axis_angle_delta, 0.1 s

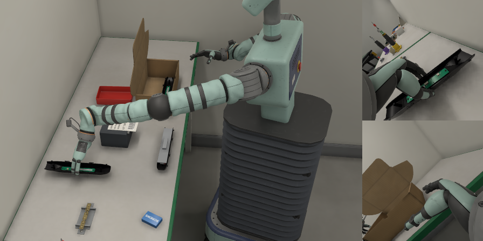R 413 -251 90, 29 96 -1, 95 -29 -9, 81, tips 13 -10 103, 18 89 104, 3 90 105. L 606 549 38, 21 7 -97, 31 -95 0, 36, tips 13 -12 104, 18 -61 105, 3 -61 106. Base. Camera -206 1516 1270, 29 -71 -64, -93 -38 0

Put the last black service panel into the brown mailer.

right position: 0.0 0.0 0.0
left position: -0.7 -1.3 3.2; rotation: -0.43 0.34 -0.84 5.4; gripper: 2.2; thumb: 0.1 -1.6 -0.3; index: 0.0 1.1 -0.2; middle: 0.0 0.7 -0.2
base: 0.0 0.0 0.0
